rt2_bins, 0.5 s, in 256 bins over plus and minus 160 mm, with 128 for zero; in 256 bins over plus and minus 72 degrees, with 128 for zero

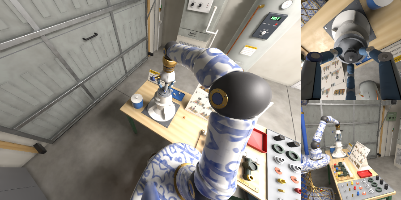R 415 345 993, 0 0 -100, 90 44 0, 44, tips 0 -30 147, 26 15 146, -26 15 147. Base. Camera 0 190 1484, 48 31 -82, 54 -84 0

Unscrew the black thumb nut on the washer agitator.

0 128 127 127 128 128 28 177 128 128 128 128 128 128 128 128 128 128 128 128
